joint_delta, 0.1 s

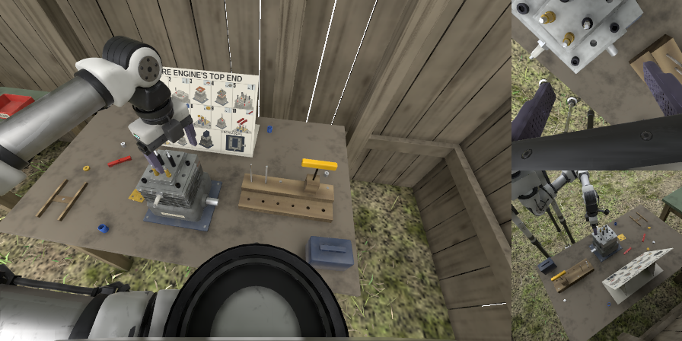R joints -92 102 78 122 73 93 95, 588 190 285, 1 -1 -100, 80 -60 1, 94. Torso joints 662. Base. Head 0 54. Camera 243 0 694, 59 0 -81, 0 -100 0

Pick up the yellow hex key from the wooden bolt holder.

R579498504544502485500516 B500500500
